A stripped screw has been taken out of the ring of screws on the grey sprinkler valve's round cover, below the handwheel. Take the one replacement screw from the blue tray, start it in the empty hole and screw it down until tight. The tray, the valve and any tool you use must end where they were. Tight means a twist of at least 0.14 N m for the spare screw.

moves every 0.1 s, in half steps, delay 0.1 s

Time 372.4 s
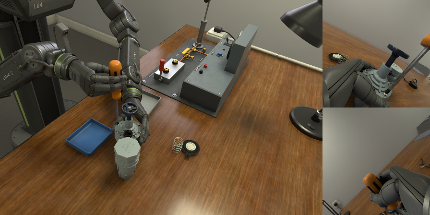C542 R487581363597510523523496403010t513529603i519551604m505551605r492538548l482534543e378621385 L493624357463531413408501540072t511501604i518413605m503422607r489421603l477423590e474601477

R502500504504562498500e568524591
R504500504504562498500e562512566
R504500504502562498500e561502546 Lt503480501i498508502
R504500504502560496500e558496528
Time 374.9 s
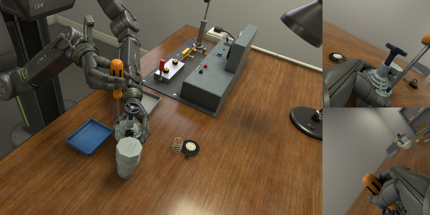C542 R488581361598509481481498402017t513525603i519555605m506555605r492536547l482535543e393625399 L493624357463531413408500539071t514501605i517413605m503422607r489422603l477423590e474601477

R496496504496412502500
R496496504496412500500e386392344
R496496504498410500500 Lt497480501
R498496504498414502500
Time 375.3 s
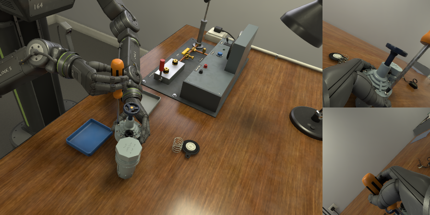C542 R488581363595510528529496404018t513525603i519555605m506555605r492537548l482535543e376616377 L493624357463531413408500539071t514501605i517413605m503422607r489422603l477423590e474601477

R494494498500430502500
R492494495500448502500
R494496494500462500500
R496496496498468500500
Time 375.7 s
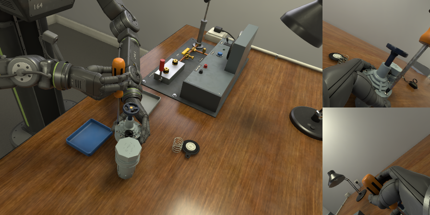C542 R488581365578510562563496422018t513525603i519555605m506555605r492537548l482535543e366591355 L493624357463531413408500539072t512502604i517413605m503422607r489422603l477423590e474601477

R496498494498472500500
R493498490498470500500
R491498487500464500500
R493498492498454502500
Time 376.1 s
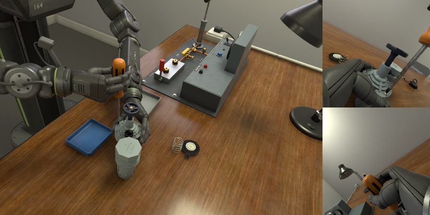C542 R487580365566510575575494434018t513525603i519555605m506555605r492537548l482535543e368569347 L493624357463531413408500539072t512502604i517413605m503422607r489422603l477423590e474601477

R494502500496444504500r500499501
R498502502496432506500
R498504502496430506500
R498502502496448506500
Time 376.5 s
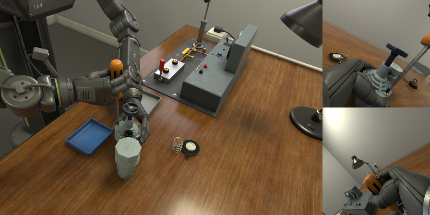C542 R486580365540511591592494461018t513525603i519555605m506555605r492537548l482535543e376557345 L493624357463531413408500539072t512502604i517413605m503422607r489422603l477423590e474601477

hold
hold
R498498504500496500500t499500501i501499501m500496500r500497507l500498507
Rt499501501i501498501m500495500
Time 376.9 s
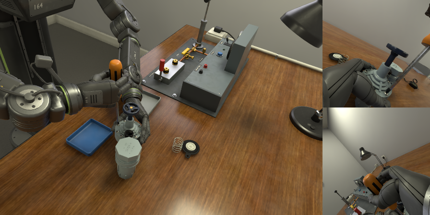C542 R485581365523513596597496477018t513525603i519555605m506555605r492536549l482535543e384555346 L493624357463531413408500539072t512502604i517413605m503422607r489422603l477423590e474601477

Ri500497501m500495500
Rt500503501i500495500m500501500
Rt501500500i500497499m499499499
Rt502513496i499493497m499492496r500501499l501500499
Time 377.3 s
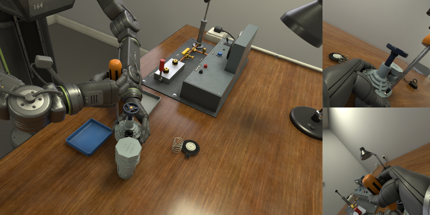C542 R485581365522513597597496478016t512524605i520552606m506552606r492533555l482533550e385555346 L493624357463531413408500539072t512502604i518413605m503422607r489422603l477423590e474601478

Rt503525490i498488496m499486494r500500498l501500498
Rt504531485i497486494m499484492r500500497
Rr500500498l501500498
R500498504t503528487r500500498l501500498e496518502
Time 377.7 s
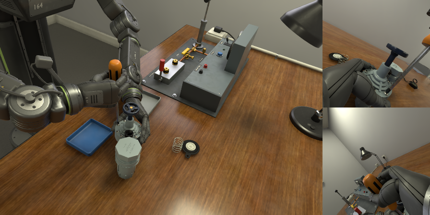C542 R485581365523513597597495478010t513528603i519550604m505550605r492534553l482533548e385555346 L493624357463531413408500539072t512502604i518413605m503422607r489422603l477423590e474601478

Rr500500498e492528501
Rr500500498l500500498e490534501
hold
R498502502t503527487r500500498l500500498e496526502
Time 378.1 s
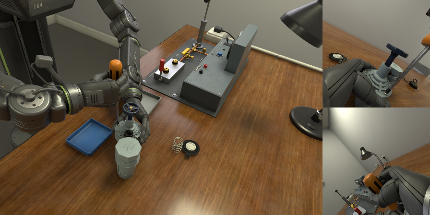C542 R485581365522513597597495478010t513528603i519550604m505550605r492535551l483533546e383558346 L493624357463531413408500540072t512502604i518413605m503422607r489422603l477423590e474601478

R500504502e500518502
R500508502e500510502
R500508502502504500500r500500498l500501499
R500508504502518500500
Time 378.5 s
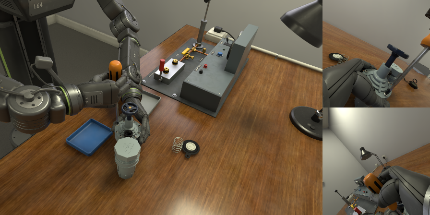C542 R485581365523513597597495478009t513528603i519550604m505550605r492535550l483533545e383561346 L493624357463531413408501540072t510502604i518413605m503422607r489421603l477423590e474601477

R500506504502530500500
R500506504502540500500t502526488m500485492r500501498l500501499 Lt502480501i499508502
R498504502502544500500
R498504502502546500500
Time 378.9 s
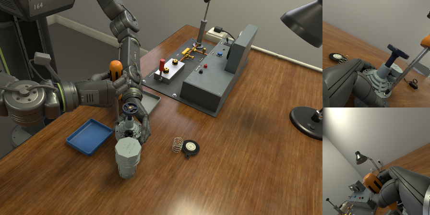C542 R486582365538512592593495463009t513528603i519550604m507549605r492536548l482534544e378561346 L493624357463531412408501539072t510501604i518413605m503421607r489421603l477423590e474601477

R498504504504546500500 Lt503480501i498508502r500502500
R500504504504544500500
R502502506504544500500
R503504508502544500500t500527488i499488496r500499499l500501499
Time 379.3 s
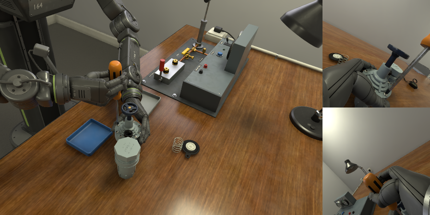C542 R486582364559511580581494441009t514528603i519550604m508549605r492537548l482534543e370564346 L493624357463531413408501540071t511501604i518413605m503421607r489422603l477423590e474601477

R501504510502544502500
R498504506502544502500 Lt503480501
R494504498504546500500
R494504494504548498500
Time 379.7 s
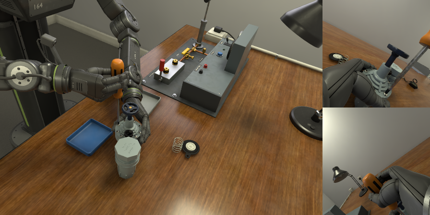C542 R488582365576512564565495424009t513528603i521550604m508548605r492537548l482535542e365580351 L493624357462531413408501540071t511501604i518413605m503421607r489422603l477423590e474601478

R494504494506544498500
R496504496504532498500
hold
hold
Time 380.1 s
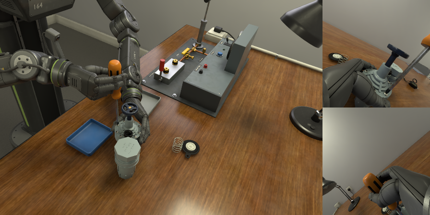C542 R487582364588511546547496412009t514528603i521550604m508548605r492537548l482535542e366600362 L493624357463531413408501540071t512501604i518413605m503421607r489422603l477423590e474601477

Lt504480501i497508502
hold
hold
R504504504502510500500
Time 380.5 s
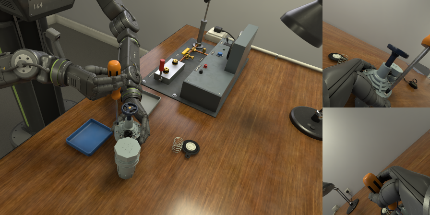C542 R487582363589510545545496411009t514528603i521550604m508548605r492537548l482535542e367603364 L492624357463531413408501540072t512501604i518413605m503421607r489422603l477423590e474601477

R504504504502524500500t500527487i497489496m496486492
R504504506502536498500e538574569
R502504506502544498500
R502504504502546498500
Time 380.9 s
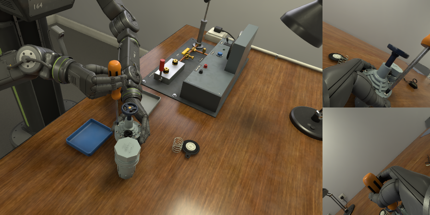C542 R487582363594510533534496406009t514528603i520550604m508548605r492537548l482535542e370609368 L493624357463531413408501540072t512501604i518412605m503421607r489422603l477423590e474601477

R502504504502548498500
R502504504502548498500
R504504504502548500500e566548588
R504502504504548500500
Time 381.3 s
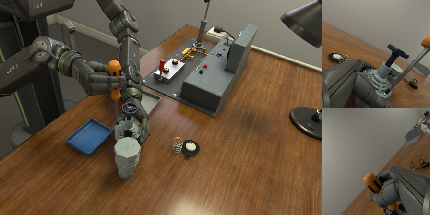C542 R487582362599509508508497400009t514528603i520550604m508548605r492537548l482535542e378620382 L493624357463531413408501540072t512501604i518412605m503421607r489422603l477423590e474601477

R504502504504548498500
R504502506502548498500e564520568
R504502506502548498500e559508546
R504502506502538498500
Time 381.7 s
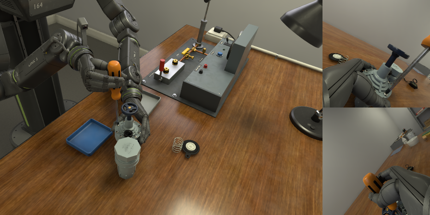C542 R487582361598509482482498402009t514528603i520550604m508548605r492537548l482535542e389625395 L493624357463531413408501540072t512501604i518412605m503421607r489422603l477423590e474601477

Rm496485491
hold
hold
R502504504500500500500i498489497m500486492
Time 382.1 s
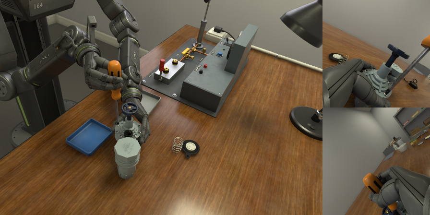C542 R487582361595509469469499405009t513528603i520550604m504549605r492537547l482535542e394625399 L493624357463531413408501540072t512501604i517412605m503421607r489422603l477423590e474601477

hold
R504502504
R504496504
R504492504t499518493i499492497m497490494
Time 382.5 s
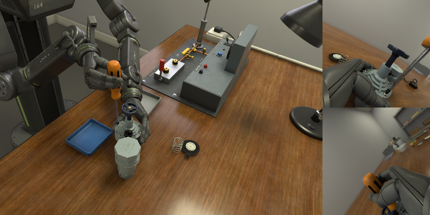C542 R487582361595509469469499405009t514528603i520551605m508548605r492537547l482535542e394625399 L493624357463531412408501540072t512501604i517412605m503421607r489422603l477423590e474601477

Rt499504499i500498500m499498499
R502494504t500499500i500501500m500501500
Rt500499500i499502500m501501500
Rt500499500i499502500m501502500 Lt499480501i499509502m500513498r501501500
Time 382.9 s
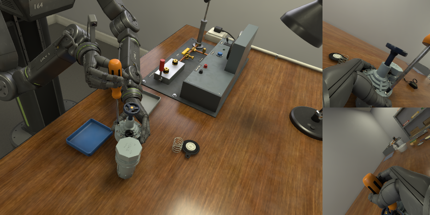C542 R487581361595509469469499405013t514526603i521552605m507550605r492536547l482535542e395625399 L493624357463531413408501540072t515501605i517412605m503422607r489422603l477423590e474601477

Rt500499500i500502500m500502500
Rt500497500i500503500m500503499
Lt497480501
Ri500502500m500502500r500500501
Rt499500500i500502500m499504500r500499503l500499502
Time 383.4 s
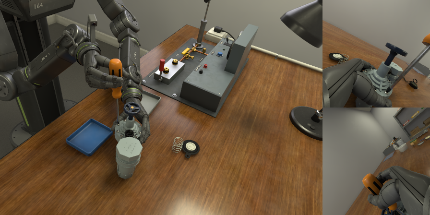C542 R488581361595509469469499405019t514523603i520555605m507553605r492536547l482535542e395625399 L493624357463531413408500539071t515501605i517415605m503422607r489422603l477423590e474601477

R500498502498492500500t499500501
R500498502498468500500m498503500r500498505l501498505e457492453 Lt497480501i500507502
R500498502498444500500t500499501r500499504l500499503
R498500502498426502500r500500503e397460385
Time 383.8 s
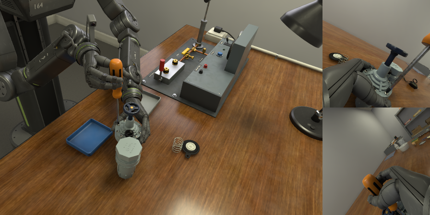C542 R488581361596509473473499404022t513522604i520557605m506557605r492535550l482534545e393625397 L493624357462531413408500539071t513501605i517414605m503422607r489422603l477423590e474601477

R496498502496418502500r500500502l500500501
R496498504496414502500r500500502l500500501
R496498504498412500500e395378355
R498496504498412500500l500500501
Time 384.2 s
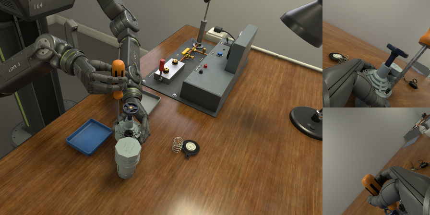C542 R488581363598510515515497401023t513522605i520557605m505557605r492534554l482533547e377617378 L493624357463531413408500539072t512502604i518413605m503422607r489422603l477423590e474601477

R496494502498418500500l500500501
R492494497500436502500l500500501
R492496493500452502500l501500502
R494496496500464502500
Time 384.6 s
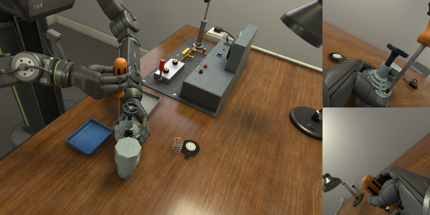C542 R488581365581510557558495418023t513522605i520557605m505557605r492534555l482533548e366593357 L493624357463531413408500539072t512502604i518413605m503422607r489422603l477423590e474601477

R496496496498470500500
R495498492498472500500
R493498490498468500500r500499501
R493498492498454500500
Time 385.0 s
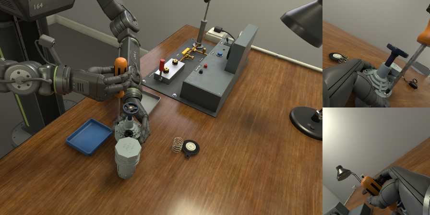C542 R488581365569510572572495431023t513522605i520557605m505557605r492534555l482533550e367572348 L493624357463531413408500539072t512502604i518413605m503422607r489422603l477423590e474601477

R494500498498440502500
R496504502496426504500
R496504502494426506500
R496504502496444506500
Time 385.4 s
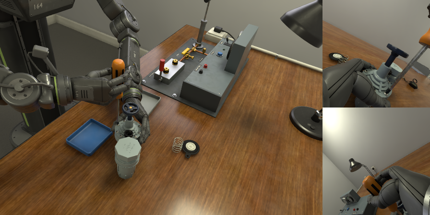C542 R486580364546510588589494454023t513522605i520557605m505557605r492533556l482533550e375558345 L493624357463531413408500539072t512502604i518413605m503422607r489422603l477423590e474601477

hold
hold
Rt500504500i500497500m500497500
Rt500505500i500496500m500496500
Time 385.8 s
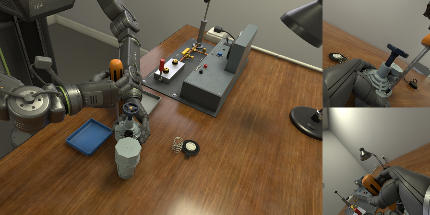C542 R485581365523512597597495477023t513522605i520557605m505557605r492533556l482533550e384556346 L493624357463531413408500539072t512502604i518413605m503422607r489422603l477423590e474601477

R500498504
Rt500502499i499500500m500499500 Lt500480501
Rt501514495i498494498m500494497r500501498l500500499
Rt502525490i498488496m499489495r500500497l500500498
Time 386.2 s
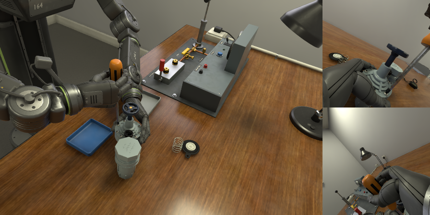C542 R485581365523512597597495478020t513523605i520555605m505556605r492533556l482533550e384556346 L493624357463531413408500539072t512502604i518413605m503422607r489422603l477423590e474601478

Rt503530486i498485494m499485493
R500502502t503525489i498486495r500500498l500500498
R500504504i498486495r500500498l500500498
R500506504r500500498
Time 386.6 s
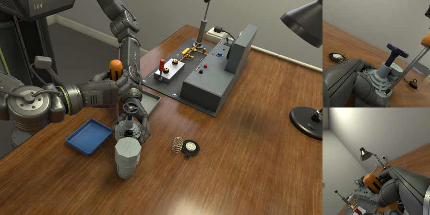C542 R485581365523512597597495477011t513529603i519552604m505553604r492534553l482533548e384556346 L493624357463531413408500539072t512502604i518414605m503422607r489422603l477423590e474601478

R500508504500502500500r500500498l500500498
R500508504500514500500t502524489m500487494r500500498 Lt502480501i498508502
R500506504502528500500
R500504502502540500500r500500498l500501498
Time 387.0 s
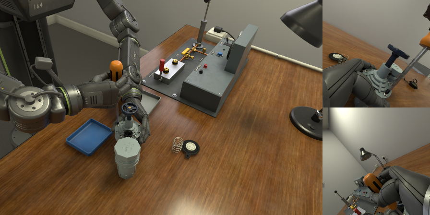C542 R485582365525513596597494476011t514530603i520552604m505553604r492535551l482533546e384556346 L493624357463531413408501540071t511501604i518413605m503421607r490422603l477423590e474601477

R500504502502544500500
R500504502502546500500
R498504504504546500500t500523490r500501498l500501499 Lt504480501m500514498
R498502504504546500500
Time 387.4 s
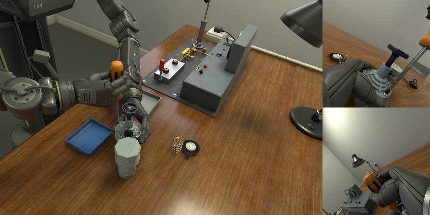C542 R486582364546511588589494455011t515530603i520552604m506553604r492535549l482534544e375558345 L493624357463531413408501540072t511501604i518413605m503421607r490422603l477423590e474601477

R500502504502544502500
R502502506502536502500
R501504508502526502500
R509502523500516502500
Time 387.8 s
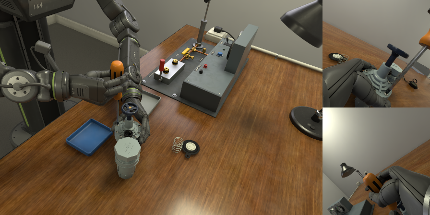C542 R487581364566510575575494435011t514529603i520552604m506553604r492536548l482535543e368565347 L493624357463531413408501540072t512501604i518413605m503422607r490422603l477423590e474601477

R505502516500516500500e493644548
R498504504502522500500e493678576
R489506491504534498500
R485508485506544498500
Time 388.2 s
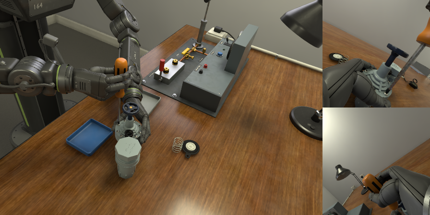C542 R489581367572512568569494428012t513528603i520552605m506552604r492537548l482535543e367584352 L493624357463531413408501540072t513501604i518413605m503422607r490422603l477423590e474601478

R489508487506550498500
R493506490506544498500 L500500502500498502500
hold
R498504496
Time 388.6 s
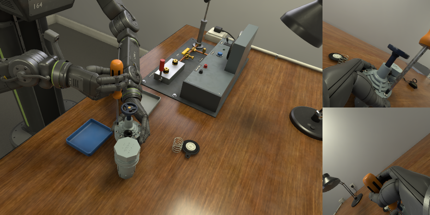C542 R487582364586511550551495414011t514529603i520552604m506553604r492536548l482535543e370609369 L492624357463531413408501540072t512501604i518413605m503422607r490422603l477423590e474601477

hold
R500504500502502500500t500524490i498487495m498487493r499500499l500500499
hold
hold
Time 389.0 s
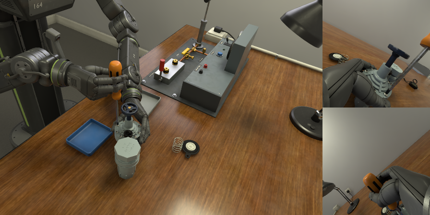C542 R487582363589510545546496411011t514529603i520552604m506553604r492536548l482535543e371613373 L493624357463531412408501539072t512501604i518413605m503422607r490422603l477423590e473602477

R502504504502514500500
R502504504502530500500
R502504504502542500500
R502504502502546500500e561564608
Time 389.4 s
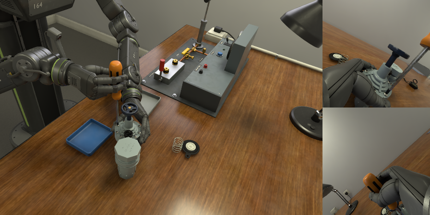C542 R487582363591509540541496409011t514529603i520552604m505553604r491536547l481535542e373616377 L493624357463531412408501539072t512501604i518413605m503421606r490422603l477423590e473602477

R500504502502548500500 Lt504480501i497509502
R500504500504548500500e565542608
R500504502504550500500e562530600
R502504502504550500500e555520584
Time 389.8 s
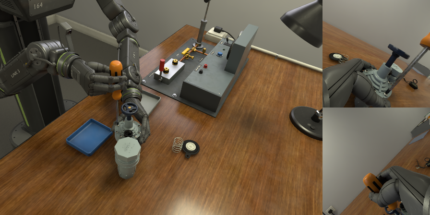C542 R488582363598509516517496401011t514529603i520552604m505553604r491536547l481535542e383625394 L493624357463531412408501539071t512502604i518414605m503422607r490422603l477423590e473602477

R502504502502548498500e550512569
R500504502502548498500e546506559
R500504502502548498500t499523490e545502549
R500504502502546500500e544498537
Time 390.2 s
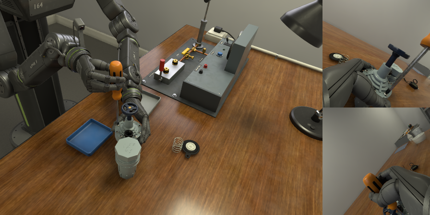C542 R488582362599509490490498401011t514529603i520552604m505553604r491536547l481535542e391628406 L493624357463531412408501539071t512501604i517414605m503421606r490422603l477423590e473602477

R500504502502534500500
hold
R500504502
hold
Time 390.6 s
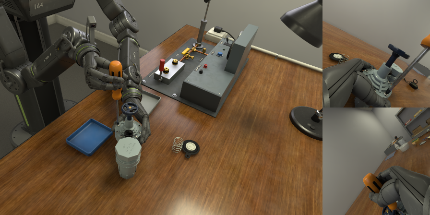C542 R488582361595509470470498405011t514529603i520552604m505553604r491536547l481535542e397627411 L493624357463530412408501539071t512501604i516414605m503421606r490422603l477423590e473602477

hold
Li500508502r500501500
R500502502e499498492
R500496502e499496484
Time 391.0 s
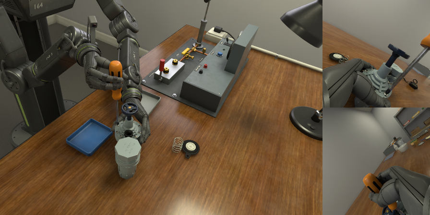C542 R488582361595509469469498405011t514529603i520552604m505553604r491536547l481535542e398627411 L493624357463530412408501539071t512501604i517414605m503421606r490422603l477423590e473602477

R500492502t499512496i499493498m499493497e499496480
Rt501500500i500499500m500499500e501496486
Rt501499500i500501500m500501500
Rt501499500i500502500m500502500
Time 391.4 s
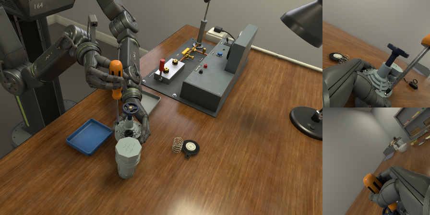C542 R488581361595509469469499405012t513528603i520552605m505553605r491536547l481535542e397627409 L493624357463530412408501539071t514502604i517414605m503422606r490422603l477423590e473602477

Rt500499500i500502500 Lt500480501r500502500
Rm500501500
R498500500500486498500e478498463 Lt498480501i500507502
R498500500498462500500e442490410
